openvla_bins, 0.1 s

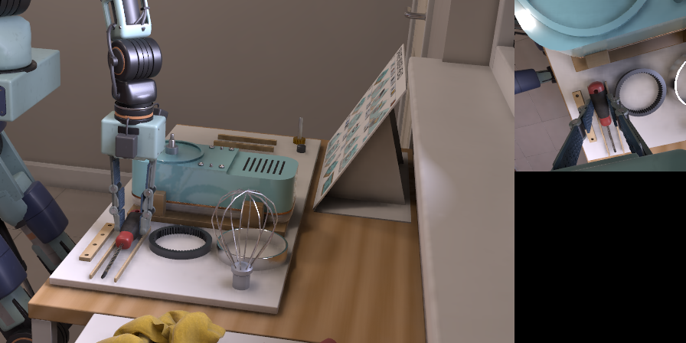R -215 82 1427, -7 94 35, 99 11 -12, 31. Base. Camera 1366, 6 -93 -35

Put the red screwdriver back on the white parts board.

128 129 128 128 128 128 40 128 128 128
